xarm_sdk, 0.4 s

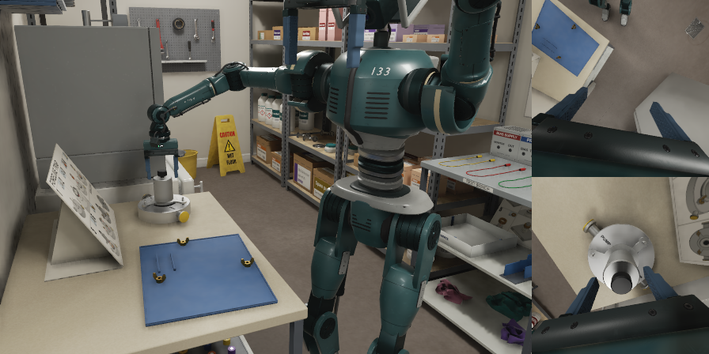R 318 -629 145, 1 0 -100, 87 -50 0, 78. L 520 190 564, 0 0 -100, 0 100 0, 110. Base. Camera 1070 621 594, -67 -67 -31, -71 71 0
right.set_servo_cartesian([317.8, -629.4, 145.3, 179.9, -0.4, 60.0])
right.set_gripper_position(605)
left.set_servo_cartesian([520.2, 189.7, 563.7, 180.0, 0.1, -180.0])
left.set_gripper_position(850)
base.move(0.0, 0.0, 0.0)

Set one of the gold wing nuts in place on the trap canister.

right.set_servo_cartesian([324.4, -560.6, 180.6, 179.9, -0.6, 59.9])
right.set_gripper_position(579)
left.set_servo_cartesian([520.1, 189.8, 563.8, 180.0, 0.1, -180.0])
base.move(-0.3, 0.0, 0.0)
